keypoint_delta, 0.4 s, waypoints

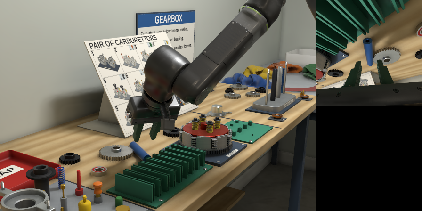R -29 332 971, -22 83 52, -92 0 -38, 33. Base. Camera 394, 0 26 97, 100 -1 0

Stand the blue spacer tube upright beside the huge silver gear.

R504533491500500499500500499 B500500500
